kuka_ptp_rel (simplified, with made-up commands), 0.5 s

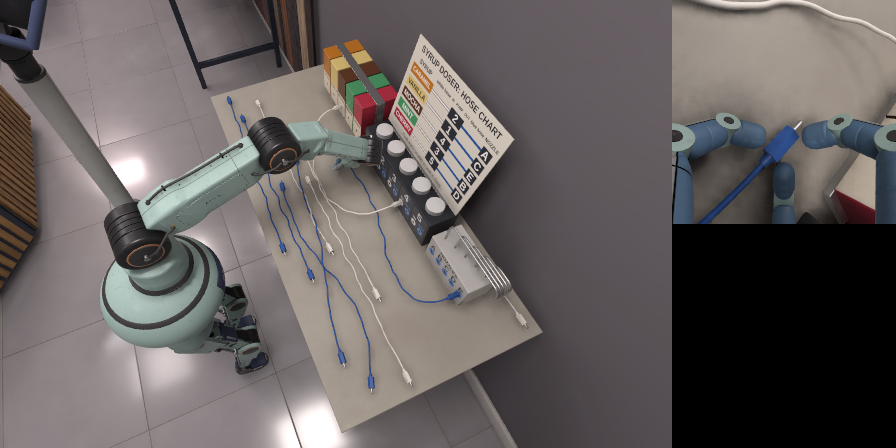R joints -7 65 61 -130 -59 121, 624 246 13, -5 66 -75, 83 45 34, 32, tips 0 -24 133, 21 12 133, -21 12 133. Torso joints 318. Base. Camera 246 -564 1086, 20 45 -87, 91 -40 -1

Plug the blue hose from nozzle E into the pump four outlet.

PTP_REL {A1 -0.03, A2 0.71, A3 -0.68, A4 -0.01, A5 0.03, A6 0.03}
GRIP(13.2)
SET_thumb({thumb_x 0.0, thumb_y 6.7, thumb_z -1.5})
SET_index({index_x -5.9, index_y -3.2, index_z -1.6})
SET_middle({middle_x 5.6, middle_y -3.2, middle_z -1.6})
